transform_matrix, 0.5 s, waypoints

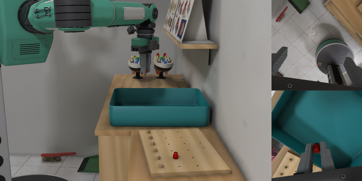R 375 -508 196, 0 0 -100, 97 26 0, 15. L 552 371 437, 0 0 -100, 0 -100 0, 110. Base. Camera -349 -1546 431, 53 81 -24, 84 -55 0
right matrix: -0.256 0.967 0.004 0.375 0.967 0.256 0.000 -0.508 -0.001 0.004 -1.000 0.196; gripper: 0.015
left matrix: 1.000 0.000 -0.002 0.552 0.000 -1.000 0.001 0.371 -0.002 -0.001 -1.000 0.437; gripper: 0.110
base: 0.000 0.000 0.000

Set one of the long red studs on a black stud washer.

right matrix: -0.647 0.762 -0.005 0.463 0.762 0.647 0.004 -0.349 0.006 -0.001 -1.000 0.206; gripper: 0.000
left matrix: 1.000 0.000 -0.001 0.552 0.000 -1.000 -0.001 0.371 -0.001 0.001 -1.000 0.437
